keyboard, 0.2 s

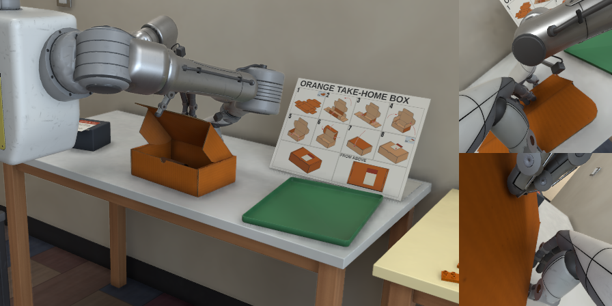R -41 580 1778, -3 100 7, -69 -7 72, 28, tips 15 29 134, 25 73 135, 6 73 135, -12 73 131. L -129 436 1656, -17 94 -30, -63 -33 -71, 104, tips 9 11 133, 25 -111 135, 6 -113 135, -11 -108 131. Base. Camera 1394, 1 31 95, 100 -4 0

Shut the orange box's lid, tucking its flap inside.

L> x12 thumb 0 -3 1 index 1 2 1 middle 0 1 1
